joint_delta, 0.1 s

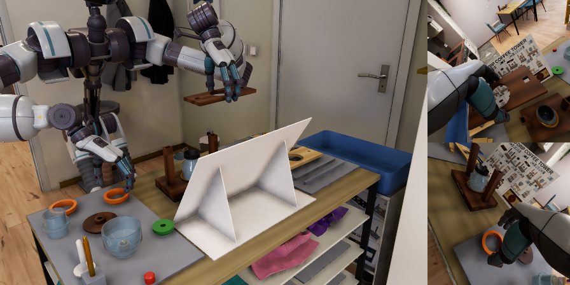R joints 80 69 -70 129 51 -54 35, 596 -211 66, 2 1 -100, 86 51 2, 89, tips 21 3 153, 30 112 154, 6 113 154. L joints 93 37 -44 113 49 -103 48, 736 128 323, 1 0 -100, -100 8 -1, 90, tips 21 -4 154, 34 -114 155, 9 -115 154. Torso joints 448. Base. Camera 1548 -568 588, -72 58 -38, 64 77 -3

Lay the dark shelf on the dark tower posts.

R500500500500500500500500t500500500i500500500m500500500 L491489462539488501555485t501470499i499514501m500516498 B500500500
